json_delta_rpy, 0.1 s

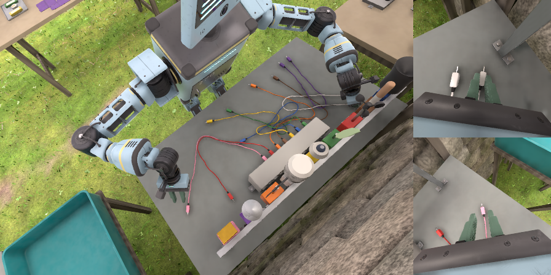R 442 -468 138, 38 -31 -87, -63 -78 0, 26. L 599 442 18, 35 35 -87, 70 -72 -1, 13. Base. Camera 680 -348 972, -40 14 -90, 61 78 -16

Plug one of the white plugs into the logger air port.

{"left": {"position": {"x": -2.0, "y": -2.4, "z": 7.3}, "grip": 0.00}}
